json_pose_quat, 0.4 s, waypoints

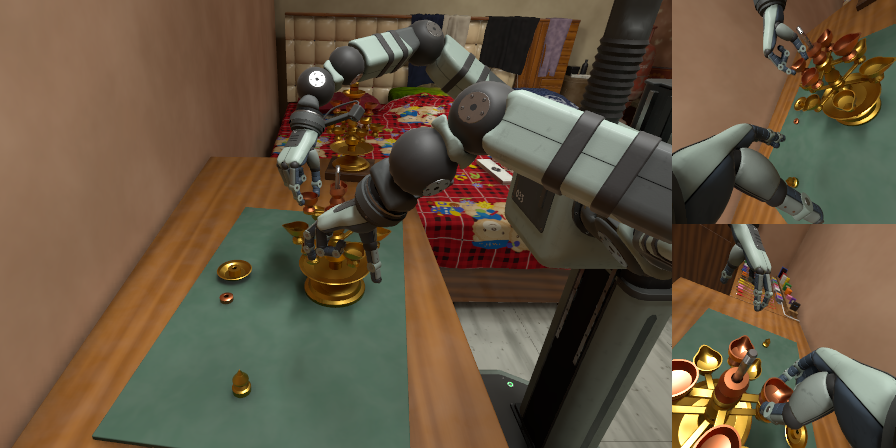R 543 14 214, -21 15 -97, 60 80 0, 18, tips 13 17 104, 12 58 105, 6 38 52, -8 36 47. L 482 221 213, 0 0 -100, -83 56 0, 81, tips 12 10 103, 20 -89 104, 5 -90 105, -8 -34 55. Base. Camera 508 693 547, -2 -87 -50, -100 1 2
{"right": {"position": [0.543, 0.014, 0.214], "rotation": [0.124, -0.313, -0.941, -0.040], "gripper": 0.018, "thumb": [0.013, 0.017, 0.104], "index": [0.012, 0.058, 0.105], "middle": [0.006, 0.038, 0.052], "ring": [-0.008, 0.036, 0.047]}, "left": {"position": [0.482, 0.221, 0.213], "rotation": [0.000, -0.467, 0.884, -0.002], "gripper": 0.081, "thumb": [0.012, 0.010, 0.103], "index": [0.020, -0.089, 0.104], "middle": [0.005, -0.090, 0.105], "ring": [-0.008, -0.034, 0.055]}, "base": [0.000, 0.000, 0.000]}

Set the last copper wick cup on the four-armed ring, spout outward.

{"right": {"position": [0.544, 0.013, 0.219], "gripper": 0.025, "thumb": [0.013, 0.011, 0.105], "index": [0.012, 0.064, 0.105], "middle": [0.006, 0.037, 0.054], "ring": [-0.008, 0.035, 0.048]}, "left": {"position": [0.483, 0.221, 0.213], "thumb": [0.012, 0.009, 0.103], "index": [0.019, -0.089, 0.104]}}
